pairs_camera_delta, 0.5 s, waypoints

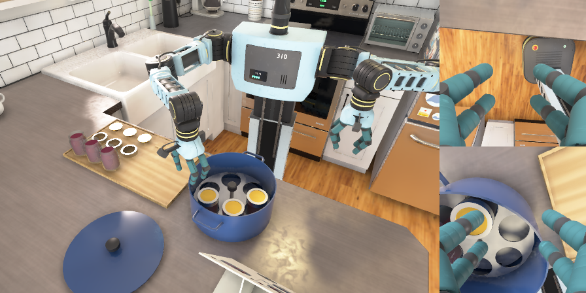R -85 73 835, 0 77 64, -62 -50 60, 55, tips 19 -35 130, 19 36 131, -19 36 131, -19 -35 131. L 383 -7 851, 0 77 63, -91 -27 32, 38, tips 18 27 131, 19 -27 131, -19 -27 131, -19 27 131. Base. Camera 754, 1 -77 -64

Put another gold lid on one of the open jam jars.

R: position x=-1 y=+1 z=+0 rotation rx=+0.1 ry=-0.1 rz=+0.1 grip=+1 thumb thumb_x=+0 thumb_y=+0 thumb_z=+0 index index_x=+0 index_y=+0 index_z=+0 middle middle_x=+0 middle_y=+0 middle_z=+0 ring ring_x=+0 ring_y=+0 ring_z=+0 | L: position x=-1 y=+1 z=-1 rotation rx=+0.0 ry=+0.0 rz=+0.0 grip=-1 thumb thumb_x=+0 thumb_y=+0 thumb_z=+0 index index_x=+0 index_y=-1 index_z=+0 middle middle_x=+0 middle_y=+0 middle_z=+0 ring ring_x=+0 ring_y=+0 ring_z=+0 | base forward=-12 left=-72 turn_left=+3.9
